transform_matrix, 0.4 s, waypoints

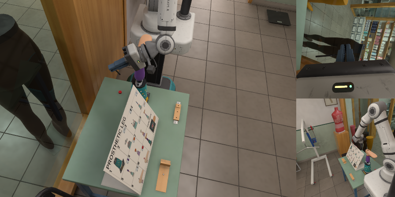R 549 -99 448, 38 -83 -41, 27 -33 91, 4. Base. Camera 1109 108 1105, -56 -5 -82, -19 98 6
matrix: 0.886 0.269 0.378 0.549 0.453 -0.326 -0.830 -0.099 -0.100 0.906 -0.411 0.448; gripper: 0.004
base: 0.000 0.000 0.000

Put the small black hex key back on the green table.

matrix: 0.830 0.481 0.281 0.646 0.541 -0.576 -0.613 -0.153 -0.133 0.661 -0.739 0.327; gripper: 0.000
